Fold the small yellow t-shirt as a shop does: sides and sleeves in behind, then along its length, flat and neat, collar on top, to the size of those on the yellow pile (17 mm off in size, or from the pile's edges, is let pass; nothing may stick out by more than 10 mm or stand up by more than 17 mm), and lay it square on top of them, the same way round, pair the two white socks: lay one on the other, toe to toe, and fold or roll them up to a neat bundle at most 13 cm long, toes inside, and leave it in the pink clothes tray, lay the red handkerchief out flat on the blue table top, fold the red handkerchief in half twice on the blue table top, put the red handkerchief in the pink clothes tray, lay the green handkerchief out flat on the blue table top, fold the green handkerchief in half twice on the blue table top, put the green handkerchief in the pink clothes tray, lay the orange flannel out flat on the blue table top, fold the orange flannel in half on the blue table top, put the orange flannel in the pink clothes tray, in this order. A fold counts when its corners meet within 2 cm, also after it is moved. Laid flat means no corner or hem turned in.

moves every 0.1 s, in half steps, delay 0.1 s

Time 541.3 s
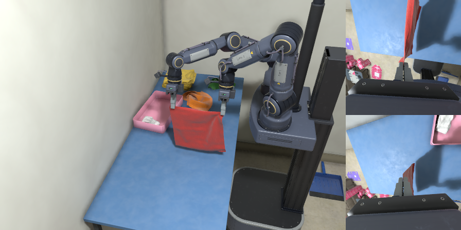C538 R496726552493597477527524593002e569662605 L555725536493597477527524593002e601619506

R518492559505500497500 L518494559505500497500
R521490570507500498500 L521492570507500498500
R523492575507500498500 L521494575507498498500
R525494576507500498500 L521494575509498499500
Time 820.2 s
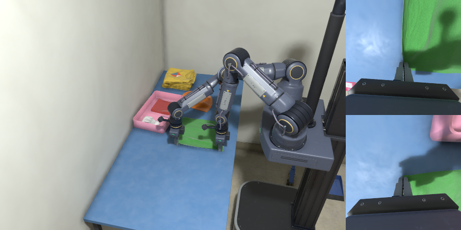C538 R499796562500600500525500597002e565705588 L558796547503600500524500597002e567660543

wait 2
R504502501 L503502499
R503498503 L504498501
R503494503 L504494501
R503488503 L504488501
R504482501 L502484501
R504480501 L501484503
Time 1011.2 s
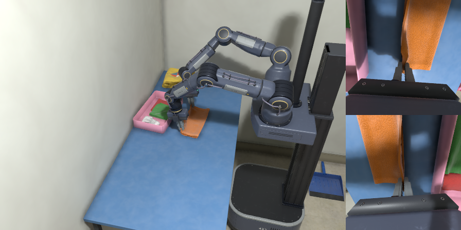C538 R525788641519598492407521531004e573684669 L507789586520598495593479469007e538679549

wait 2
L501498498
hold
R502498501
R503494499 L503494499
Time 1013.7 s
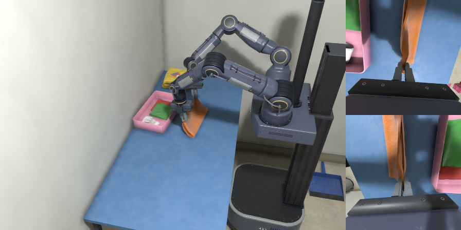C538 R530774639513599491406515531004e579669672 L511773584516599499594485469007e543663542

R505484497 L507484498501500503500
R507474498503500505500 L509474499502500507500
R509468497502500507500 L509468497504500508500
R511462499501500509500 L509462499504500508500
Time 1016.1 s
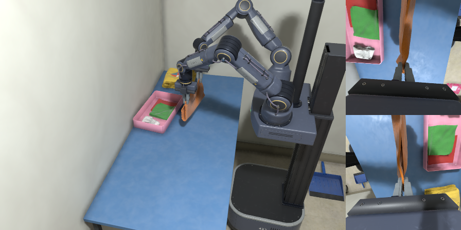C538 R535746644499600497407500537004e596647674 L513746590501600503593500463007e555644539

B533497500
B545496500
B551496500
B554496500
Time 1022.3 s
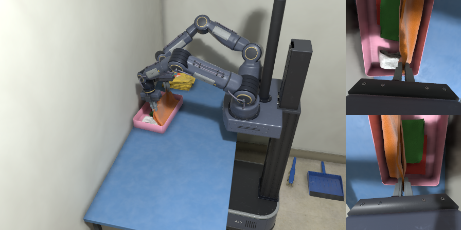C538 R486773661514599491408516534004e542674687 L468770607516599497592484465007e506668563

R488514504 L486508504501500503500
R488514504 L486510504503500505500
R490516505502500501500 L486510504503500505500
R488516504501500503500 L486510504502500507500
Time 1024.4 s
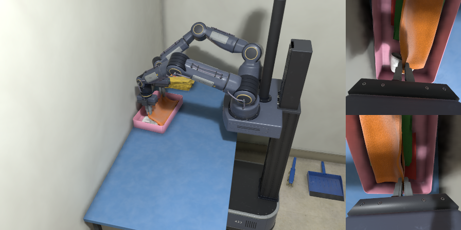C538 R478784664508600494407509535004e538683684 L459778610503600502594497465007e505674565

R496510501 L497508501
R498506499501500503500 L498508499
R500502500501500503500 L498504499501500503500
R500500500
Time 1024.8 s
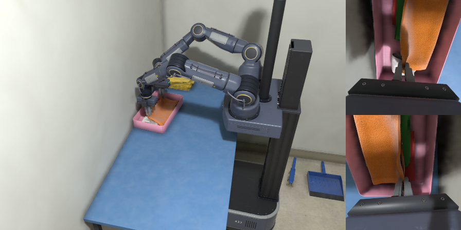C538 R477786664506600495407507535004e538684684 L458780610502600502593499465006e504675566

hold
hold
hold
R503498499499500502510 L503498499500500500507
R503498499499500502516 L503496499500500500513
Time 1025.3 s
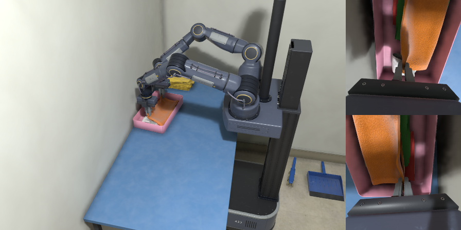C538 R477786664506600494407507535004e538684684 L458780610502600502593499465006e504675566

R500496500 L500496500
R496494501501500503520 L497496503501500503521
R493494502503500505500 L495496503
R492494504503500505508 L493496502503500505508
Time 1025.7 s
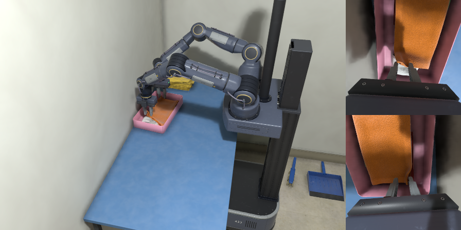C538 R476786665503600495406505535028e538683684 L457779611501600503593500465027e504675566

R492492504503500505500 L493496502503500505500
R492492504503500505504 L493494502503500505504
R493492502503500505500 L493492502503500505500
R493490502503500505500 L492492504502500507500
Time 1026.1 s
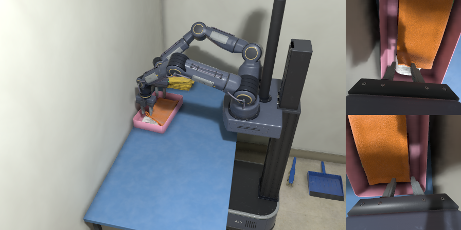C538 R474784666500600497406501535040e538682684 L455779611497600505593504465039e505674565

R493488502 L495490503
R495488503501500503500 L497490501
L497492501
hold
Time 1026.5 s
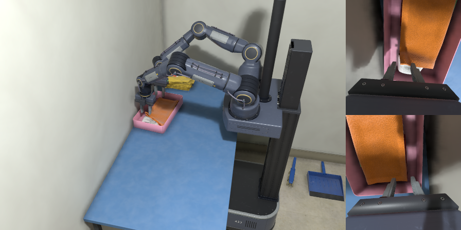C538 R473782666498600498406499535040e538681684 L454777612495600505593506465039e505673566

R503498499
hold
R503496499
R503490499 L503492499
R503482499 L503486499
R505472497 L505478497
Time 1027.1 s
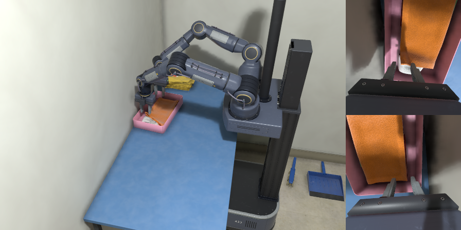C538 R473781666498600498406499535040e538680684 L454776612495600505593506465039e505672565

R505464497498500499500e508486507 L507474498
R505458497e510484508 L509472499499500497500
R508456496e509480505 L511472498
R513456494 L513474498499500496500
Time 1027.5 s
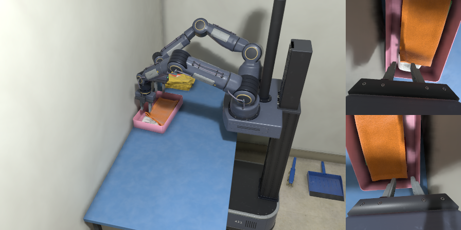C538 R474774666498600497406500535040e541675685 L455771612496600504593505465039e506669564

R516456491 L517478499499500496500
R519460487 L521480501
R522460486 L524480504499500497500
R525462487 L526484505497500497500
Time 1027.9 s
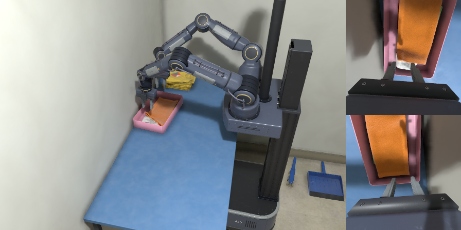C538 R477765664498600497406500535040e544667686 L459767612498600504593503465039e508665564

R523466487 L526488505
R520474490 L522492503499500497500
R516482491 L516496501
L510498501501500498500
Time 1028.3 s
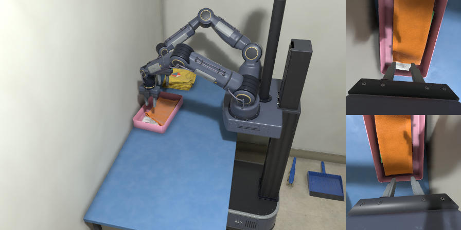C538 R481759661498600497406499535040e547662686 L463765613500600503594501465039e509662564

hold
L503498499
hold
R504498499
R508494501 L503502503500502500500
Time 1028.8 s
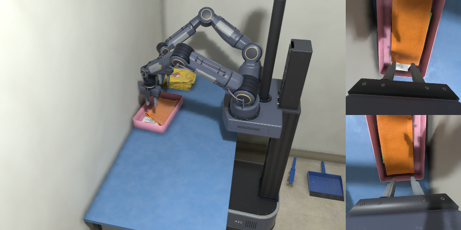C538 R482759661499600497406500535040e548662686 L464765613501600503593500465039e509662564

R512490502500500500505 L506508508500504500500
R518488502 L508516513497508501500
R524486504500500500509 L509520516497512501500
R528482505 L509522516497514501500
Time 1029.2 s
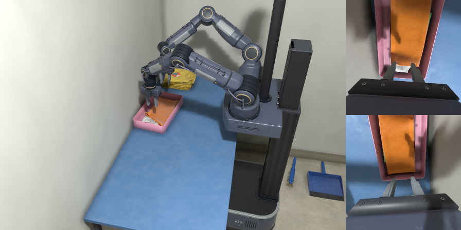C538 R484757661498600497406500535040e550659687 L465767615501600502592500460039e509665567

R530480504500500500511 L508522515497514501500
R532482505 L507524511497512501500
R532484505500500500503 L504522506499510502500
R532482505 L504524501499508502500
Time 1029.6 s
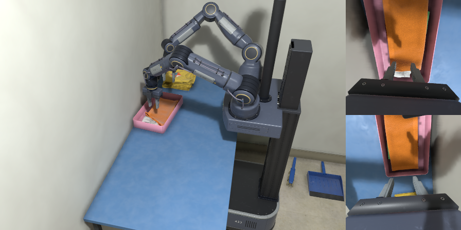C538 R490753663498600497406500535055e555654689 L466772618500600500588500452039e508668570

R532482505501500498503 L502522501500506500500
R534484505 L502522501500506500500
R534486505500500500503 L502520501500506500500
R534486505 L501514498502506501500
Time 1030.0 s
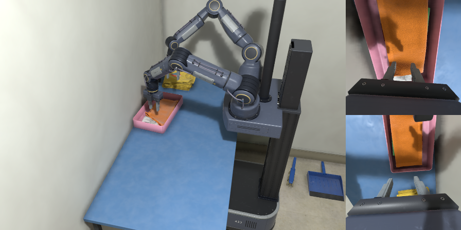C538 R498750664499600497406500535061e561649690 L466778618500600500585500447039e507671571

R534486505500500500504 L501508498502504501500
R534488505 L498504493500502500500
R533490507500500500504 L496502488
R533490507 L493500483
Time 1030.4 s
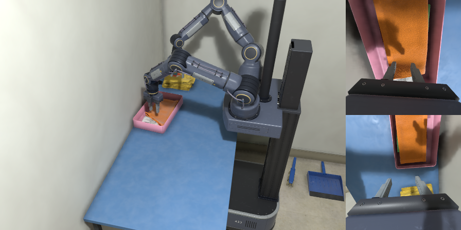C538 R504748665499600497406500535069e567645691 L466779618500600500584500445039e506673570

R535490508500500500504 L492500480
R536490506 L492500480
R536492506500500500504 L491500482
R536494506 L491500484
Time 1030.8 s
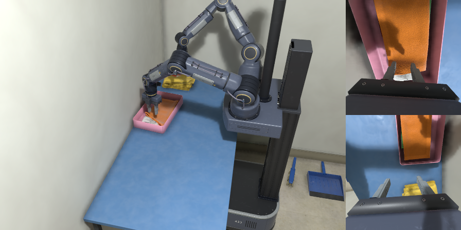C538 R512746667498600497406500535077e573641692 L463780614500600500584500445039e505673568

R536494506500500500503 L493502483
R534494505e523492508 L493504483
R534494505e523492508 L492504480
R532492505e523490501 L491504482
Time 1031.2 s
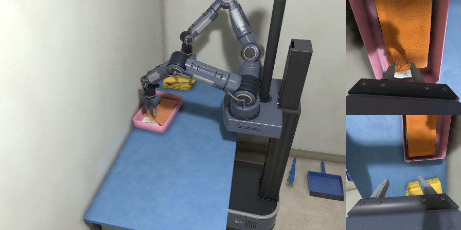C538 R518745668498600497406500535080e578638693 L462781610500600500584500445039e505674566

R530492504e522490499 L492504485
R524494504e517494499 L494504487
R518496502 L495502490
hold
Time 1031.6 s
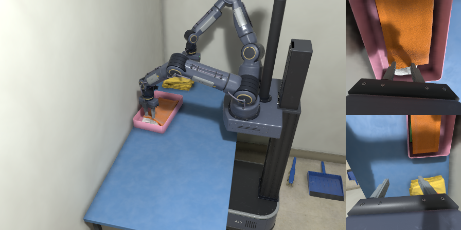C538 R524744669498600497406499535080e583636693 L460782608500600500584500445039e504675564

hold
hold
L502500501
L503502499
L503504499
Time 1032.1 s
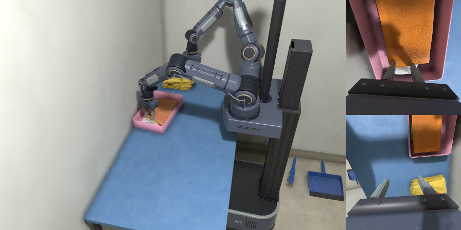C538 R524744669498600497406500535080e583636693 L459782607500600500584500445039e504675564

L503506499
L501506498
L501506498
R503498499 L501506498
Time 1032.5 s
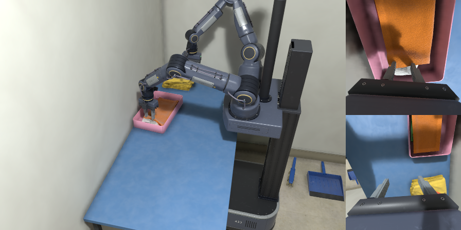C538 R524744669498600497406500535080e583636693 L459784607500600500584500445039e504676564

L502506501
L502504501
L503506499
L501506498
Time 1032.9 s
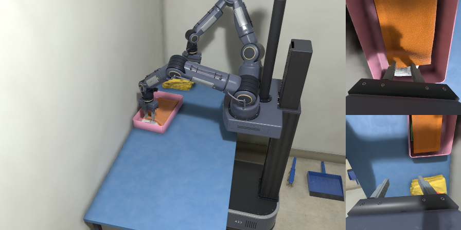C538 R524744669498600497406500535080e583636693 L459785607500600500584500445039e503677565

L501506498
L503506499
L503506499
L503504499
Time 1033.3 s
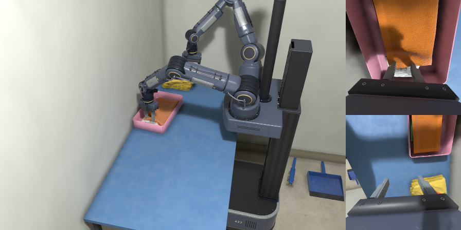C538 R524744669498600497406500535080e583636693 L460787607500600500584500445039e503678565

L501504498
L501504498
hold
hold
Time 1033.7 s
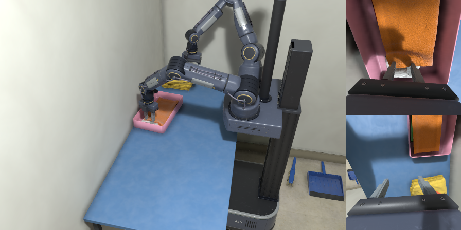C538 R524744669498600497406500535080e583636693 L459788607500600500584500445039e503679565

hold
L503494499
L503490499
L502484501
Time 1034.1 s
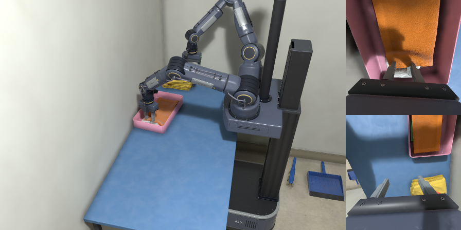C538 R524744669498600497406500535080e583636693 L459787607500600500584500445039e503678565

L502480501
L503476499
L503474499
L502472501
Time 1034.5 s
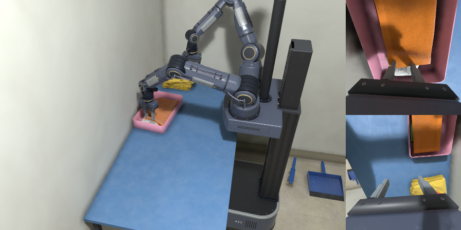C538 R524744669498600497406500535080e583636693 L460783607500600500584500445039e504675564

L504472501
L504474501
L503474503500498500500
L505474504500496500500
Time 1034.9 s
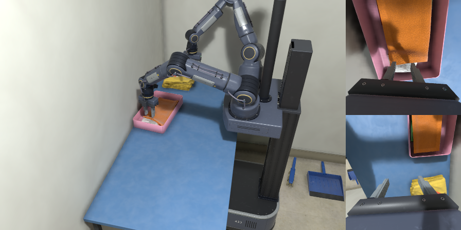C538 R524744669498600497406500535080e583636693 L460777608500600500584500446039e505671564

L507476504500496500500
L507476504500496500500
L507478504500496500500
L507484504
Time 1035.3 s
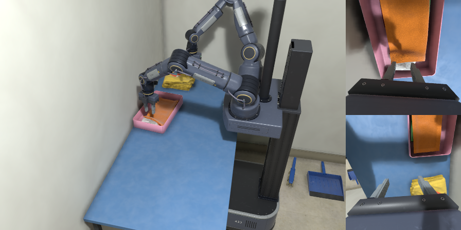C538 R524744669498600497406500535080e583636693 L461773609500600500585500448039e507668564

L505488504500498500500
hold
hold
hold
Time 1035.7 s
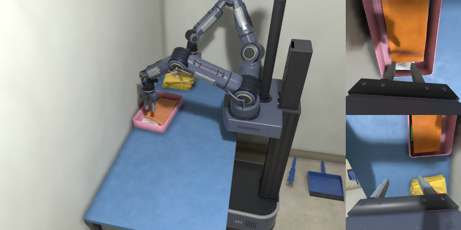C538 R524744669498600497406500535080e583636693 L462771610500600500586500449039e507667564

L508486494500498500504
L516472491500496500510
L524458485500496500500
L532450481500494500517
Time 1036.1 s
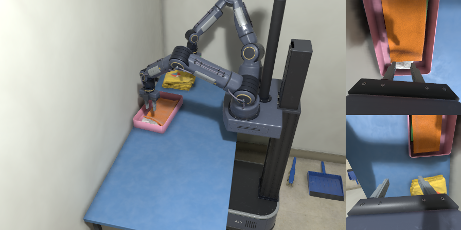C538 R524744669498600497406500535080e583636693 L464766608500600500587500451050e509662562

L540444475500494500500
L544448470500494500506
L548454465500494500500
L550458464500492500505
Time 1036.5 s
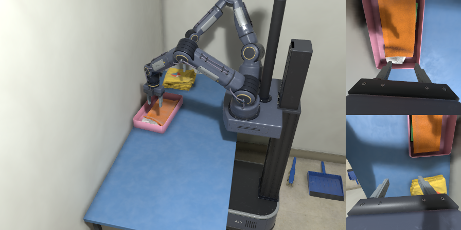C538 R524744669499600497406500535080e583636693 L472756603500600500589500455062e516650555

L551460460500492500500
L553462457500494500506
L556468451500494500500
L558472448501492498504
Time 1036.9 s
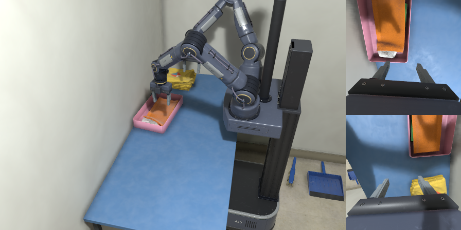C538 R524744669499600497406500535080e583636693 L483748595499600500591501459073e525639547

L556476447499494497500
L552482452498494499500
L543488462
L531492470500496500500
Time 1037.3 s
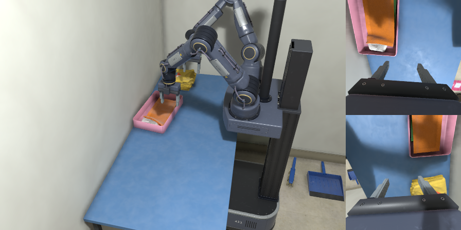C538 R524744669498600497406500535080e583636693 L495744583499600500593500464077e534633540

L518496485
L506498496501500498503
hold
hold
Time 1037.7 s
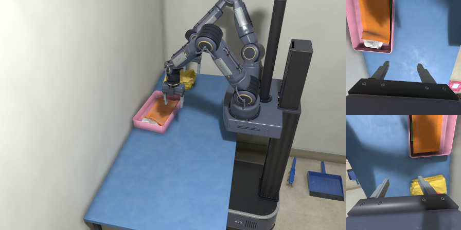C538 R524744669498600497406500535080e583636693 L496743581500600500594500465078e536632539

L503500499
hold
hold
hold
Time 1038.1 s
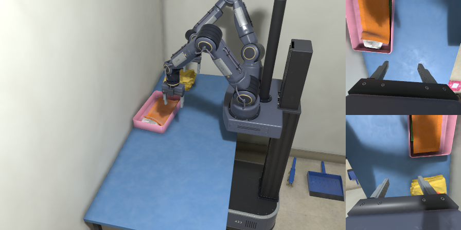C538 R524744669498600497406500535080e583636693 L497743581500600500594500465080e535632539

hold
hold
hold
hold
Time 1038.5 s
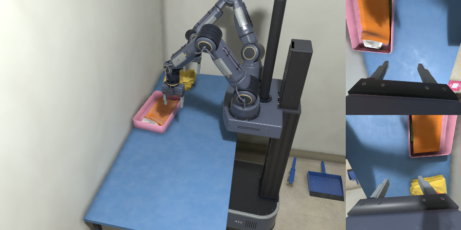C538 R524744669498600497406500535080e583636693 L497743581500600500594500465080e535632539

done
